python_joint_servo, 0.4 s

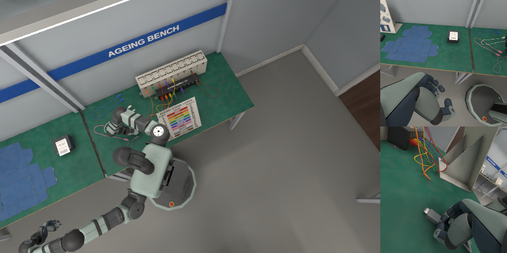R joints 85 14 34 79 66 -27 142, 351 -286 797, 6 -23 -97, -97 -23 0, 0, tips 15 30 90, 16 43 91, 6 37 56, -8 34 51. L joints 141 38 -25 68 -42 -74 4, 445 428 1145, -58 -42 -70, -81 18 56, 9, tips 14 -24 90, 14 -55 92, 5 -36 62, -9 -34 55. Torso joints 826. Base. Camera -172 76 2523, 7 -29 -95, -95 -31 2
right.servo_j([1.490, 0.246, 0.585, 1.383, 1.147, -0.474, 2.473])
right.gripper.move(0.000)
right.move_thumb(0.015, 0.030, 0.090)
right.move_index(0.016, 0.043, 0.091)
right.move_middle(0.006, 0.037, 0.056)
right.move_ring(-0.008, 0.034, 0.051)
left.servo_j([2.465, 0.656, -0.433, 1.185, -0.729, -1.289, 0.069])
left.gripper.move(0.009)
left.move_thumb(0.014, -0.024, 0.090)
left.move_index(0.014, -0.055, 0.092)
left.move_middle(0.005, -0.036, 0.062)
left.move_ring(-0.009, -0.034, 0.055)
torso.move(0.826)
base.move(0.000, 0.000, 0.000)

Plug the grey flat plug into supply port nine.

right.servo_j([1.629, 0.272, 0.607, 1.492, 1.240, -0.547, 2.582])
right.move_thumb(0.015, 0.036, 0.088)
right.move_index(0.017, 0.038, 0.089)
right.move_middle(0.006, 0.037, 0.054)
right.move_ring(-0.008, 0.035, 0.048)
left.servo_j([2.466, 0.657, -0.434, 1.185, -0.729, -1.289, 0.069])
left.move_index(0.014, -0.055, 0.091)
